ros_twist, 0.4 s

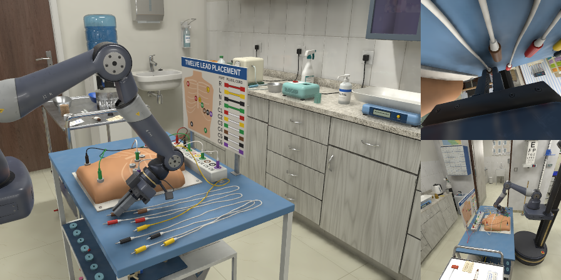R 389 -36 17, -78 8 -62, -10 -99 0, 10. Base. Camera 110 -986 563, 51 80 -32, 84 -54 -1

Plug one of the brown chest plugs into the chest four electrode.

twist: {linear: {x: 0.003, y: 0.012, z: 0.119}, angular: {x: -0.05, y: -0.48, z: 0.03}}
gripper: {position: 0.000}
cmd_vel: {linear: {x: 0.000, y: 0.000}, angular: {z: 0.000}}
